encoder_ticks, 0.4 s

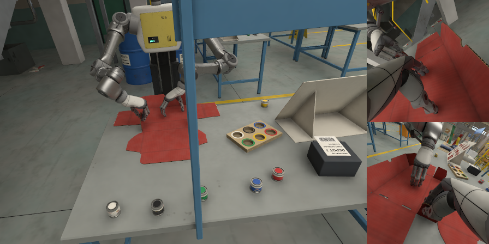R joints 50 26 -29 72 84 -92 -47, 661 -126 864, -24 1 -97, 2 100 0, 0, tips 17 41 134, 25 55 135, 6 56 135, -11 55 132. L joints 37 33 -49 109 58 -65 -14, 562 36 817, 1 -1 -100, -24 97 -1, 91, tips 10 3 134, 25 -105 135, 7 -103 135, -12 -105 131. Torso joints 741. Base. Camera 1621 50 1409, -84 3 -54, 8 99 -8
2617,2348,1716,2865,3001,1001,1510,0,17,41,134,25,55,135,6,56,135,-11,55,132,2464,2427,1487,3284,2712,1311,1892,91,10,3,134,25,-105,135,7,-103,135,-12,-105,131,741,0,0,2048

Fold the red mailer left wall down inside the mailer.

2570,2372,1722,2977,2980,1018,1559,0,18,58,128,23,46,132,6,53,133,-11,50,131,2461,2424,1482,3275,2710,1310,1891,91,10,1,133,25,-104,135,6,-107,137,-12,-105,131,740,0,0,2048
